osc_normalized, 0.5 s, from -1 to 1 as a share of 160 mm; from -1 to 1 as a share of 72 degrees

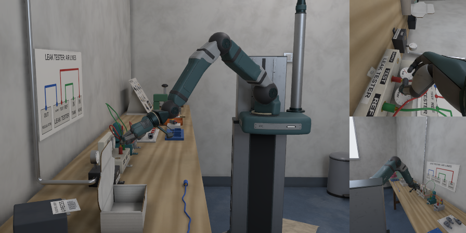R 430 -596 92, -9 -77 -64, 96 -25 16, 11, tips 18 29 106, 18 65 108, 6 44 75. Base. Camera 1791 -276 414, -98 -8 -15, -9 100 0

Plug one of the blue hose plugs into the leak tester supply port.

[0.051, 0.460, 0.266, -0.003, 0.000, 0.059, 0.78, 0.000, 0.000, 0.000, 0.000, 0.000, 0.000, 0.000, 0.000, 0.000, 0.000, 0.000, 0.000]
